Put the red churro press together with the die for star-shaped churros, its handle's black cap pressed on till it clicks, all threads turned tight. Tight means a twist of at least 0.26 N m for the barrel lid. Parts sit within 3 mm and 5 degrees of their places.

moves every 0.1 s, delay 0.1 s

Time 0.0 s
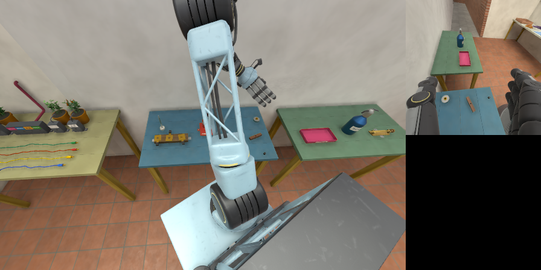C554 R584641427583553484487491401152t500408676i530590678m500590678r470590678e498530353

hold
Ri500503499r500503499
Ri500513494r500513494
Ri500521490r500521490
Ri500528482r500528482
Ri500521485r500521485
Ri500512490r500512490
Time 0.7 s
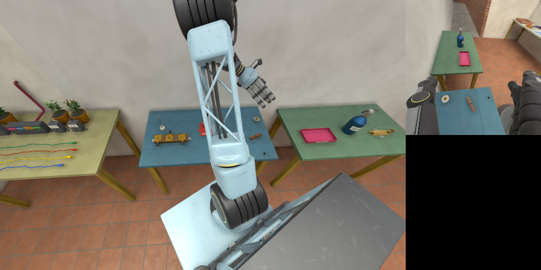C554 R584641427583553484487491401152t500407676i530615665m500590678r470615665e498530353

hold
Ri500508494r500508494
Ri500507494r500507494
R493503499500501501500t500504500m500497500
R483507499500502503500t500507500m500493500
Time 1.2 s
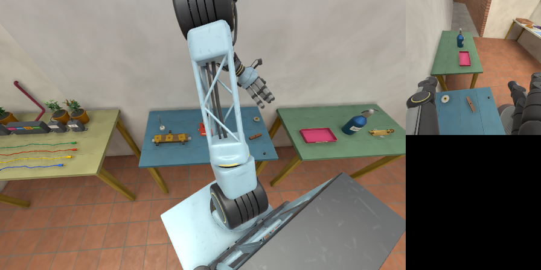C554 R583641427583554484486491401152t500408676i530624658m500590678r470624658e498530353

R470512498500505505500t500510500m500490500
R460516497501508508500t500511500m500489500
R453519496501511511500t500510499m500489499
R449520495502512512500t500508499m500489499
R448520495502512512500t500507499m500490499
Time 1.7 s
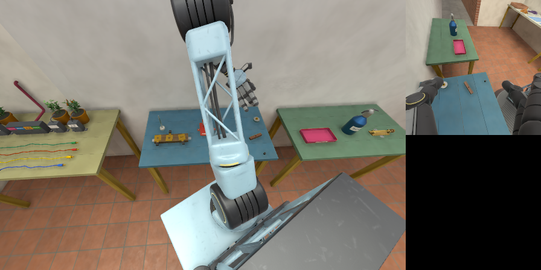C554 R565648426573563475476490403129t500422676i530624657m500574678r470624657e497531354

R448520495502512512500t500506500m500490500
R448520495503513512500t500507500m500489500
R448520495504514512500t500507500m500488500
R449521495504514512500t500508500m500488500
R449521496505514512500t500509500m500488500e495504503
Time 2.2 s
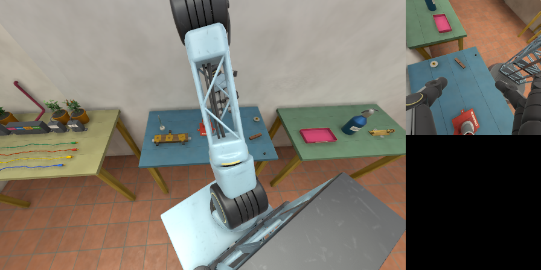C554 R536659423551578465456489411101t500432676i530624657m500556678r470624657e495533356

R449522497505514511500t500509500m500488500
R448522497506514511500t500509500m500488500
R448523498506515510500t500509500m500488500
R450523498507515510500t500509500m500488500
R449524499508516510500t500510500m500488500
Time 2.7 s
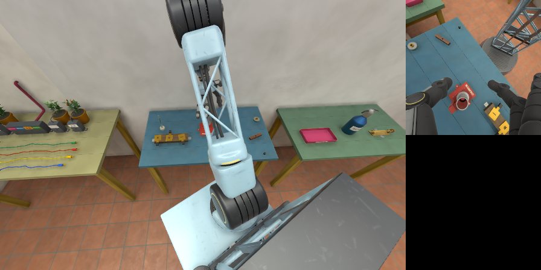C554 R510671422529589464437489423073t500443676i530624657m500539678r470624657e492535357

R449524499508516509500t500509500m500488500
R450524500508516509500t500510500m500489500
R449525501509516508500t500511500m500496500
R450525501510517508500t500512500m500496500e488503498
R450526501510517507500t500512500
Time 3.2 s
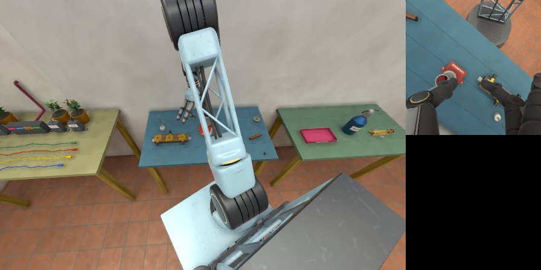C554 R484683422508596472419490442047t500457676i530624657m500527678r470624657e488537357

R450527502510517506500t500512500
R450527502511518505500t500512499
R450527502511518505500t500504499m500493499
R449527502511518504500t500512496i500497503m500479493r500497503
R451527503511518504500t500502500i500500499m500500501r500500499
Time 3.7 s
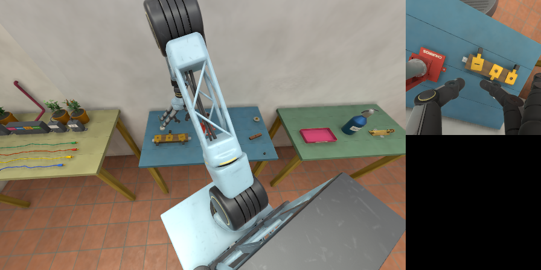C554 R459697424495599489406491467026t500470675i530624658m500519677r470624658e478541357

R452528502511518503500t500502500i500500499m500501500r500500499e469512493
R458527501510517502500t500500502i500502498m500512504r500502498
R465527501509515501500
R475525502507511501500
R485523502
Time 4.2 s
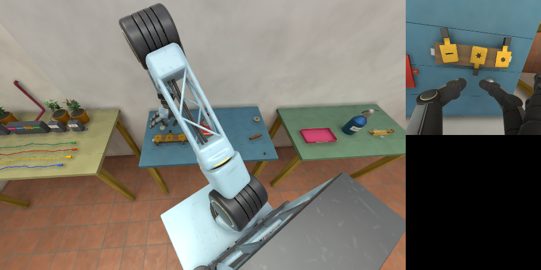C554 R441709425492600505401492491027t500473676i530625657m500524678r470625657e466546354

R493516502
R499508501
hold
hold
hold
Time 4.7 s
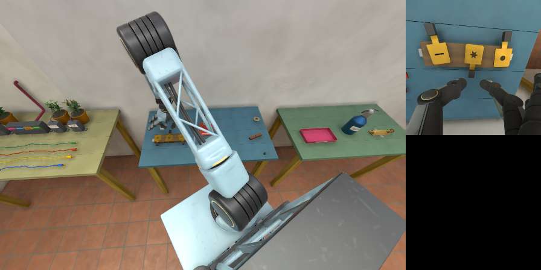C554 R438714425492599507401492493028t500473676i530625657m500524678r470625657e462550356

R500509500
R501518500500501500500
R501525500
R501523501t500502500m500498500
R501519501501500500500t500505500m500494500
R501515501t500505500
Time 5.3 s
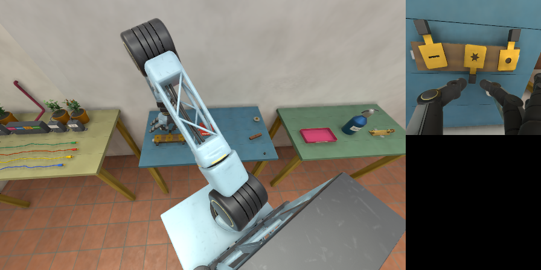C554 R438722425492599507400492494027t500474676i530625657m500524678r470625657e461556361

R500508500t500505500m500494500
Rt500505500m500494500
Rt500505500m500494500
Rt500505498i500499501m500491496r500499501
Rt500516493i500494505m500474487r500494505
